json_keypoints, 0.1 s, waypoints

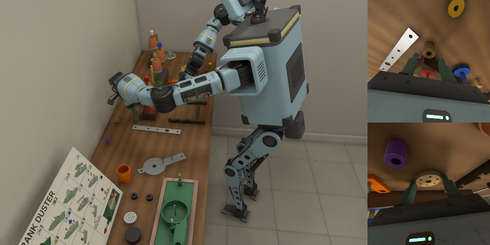R 487 37 837, 33 47 -82, -81 58 0, 65. L 548 377 889, -15 -21 -97, 81 -59 1, 52. Base. Camera -331 1301 1877, 40 -64 -65, -86 -51 -2
{"right": {"points": [446.9, -19.1, 935.8, 521.1, 12.2, 837.3, 452.4, 61.7, 837.6]}, "left": {"points": [566.3, 402.8, 1004.7, 577.5, 356.0, 889.0, 519.4, 398.2, 888.6]}, "base": [0.0, 0.0, 0.000]}

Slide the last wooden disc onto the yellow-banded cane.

{"right": {"points": [445.6, -18.8, 943.9, 516.6, 15.1, 846.0, 457.0, 58.8, 845.9]}, "left": {"points": [566.7, 403.2, 1004.5, 577.7, 356.2, 888.9, 519.2, 397.9, 888.6]}, "base": [0.2, 0.3, 0.000]}
